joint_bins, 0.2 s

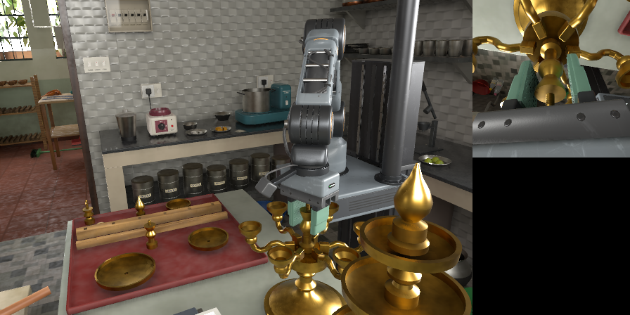R joints -52 34 86 0 59 31, 378 408 194, 1 1 -100, 36 -93 0, 39. Torso joints 569. Base. Camera 727 946 528, -34 -89 -31, -93 37 -3

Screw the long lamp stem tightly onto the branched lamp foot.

128 128 127 129 128 37 105 128 128 128 128
